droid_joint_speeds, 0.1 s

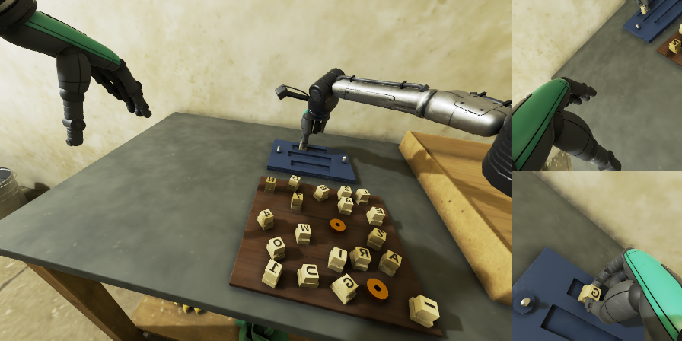R joints 130 30 -118 55 84 -58 51, 794 -286 39, 1 -2 -100, 93 -37 1, 6, tips 15 32 124, 15 61 125, 7 45 63, -10 42 56, -22 42 51. L joints 152 52 -104 103 103 -68 24, 581 140 196, 0 0 -100, -88 48 0, 96, tips 15 12 123, 21 -106 124, 4 -106 125, -13 -107 122, -28 -104 102. Torso joints 77. Base. Head -10 14. Camera 260 -17 327, 79 -18 -58, -17 -98 7

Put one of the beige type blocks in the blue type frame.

[0.00, 0.00, 0.00, 0.00, 0.00, 0.00, 0.00, 0.93, -0.010, -0.011, 0.000, 0.000, 0.021, 0.000, 0.000, 0.000, 0.000, 0.000, 0.000, 0.000, 0.000, 0.000, 0.000, 0.00, 0.00, 0.00, 0.00, 0.00, 0.00, 0.00, 0.00, 0.000, 0.000, 0.000, 0.000, 0.000, 0.000, 0.000, 0.000, 0.000, 0.000, 0.000, 0.000, 0.000, 0.000, 0.000, 0.000, 0.000, 0.000, 0.00, 0.00, 0.00]
